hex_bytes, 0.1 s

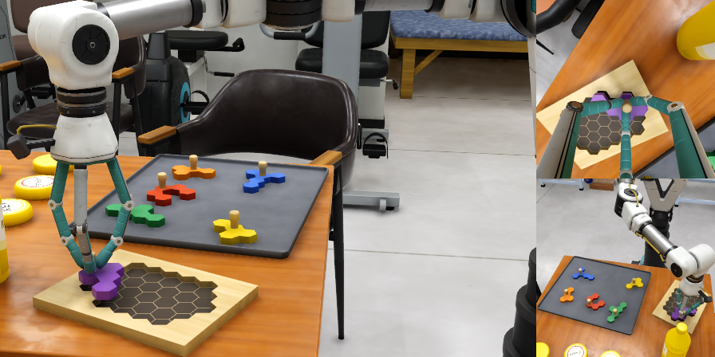R -227 426 899, -1 100 0, -5 0 100, 8, tips 0 -9 199, 11 7 199, -8 5 199. Camera 478, 0 32 95, 100 -1 0

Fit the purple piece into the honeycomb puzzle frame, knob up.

7FF8028238007FF811FFF800800800800800800800800800
